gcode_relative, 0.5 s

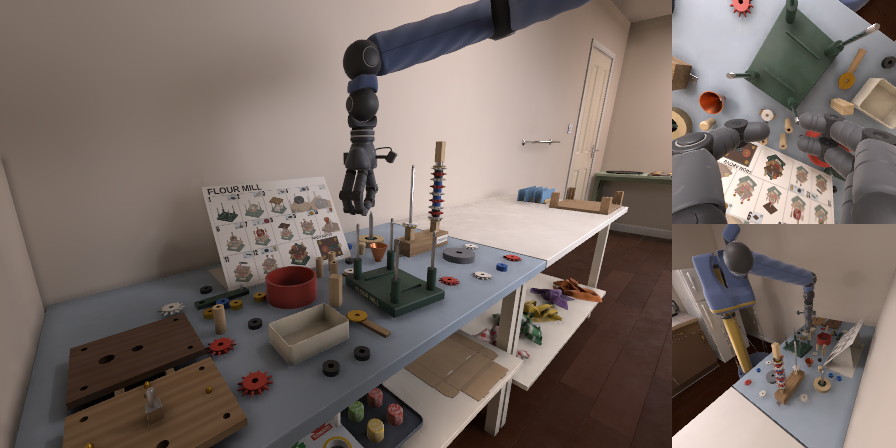R 385 -738 204, -1 1 -100, 62 78 0, 32, tips 0 -28 159, 15 27 160, -15 26 160. Base. Camera 608 9 376, -19 -95 -25, -98 20 -1

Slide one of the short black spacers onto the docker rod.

G91 G1 X127.1 Y54.4 Z-46.0 A-0.1 B-0.1 C17.6 S33.5
